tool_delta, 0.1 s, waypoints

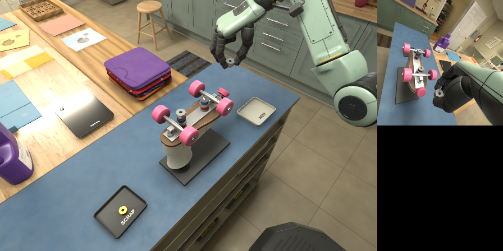R 111 399 585, 0 100 1, -100 0 -7, 17, tips 19 37 149, 31 72 150, 8 72 150, -13 51 68. Camera 704, -2 76 64, 100 3 0

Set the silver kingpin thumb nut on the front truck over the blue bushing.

R539536492500501482486t501513496i499493498m500494497r500499501
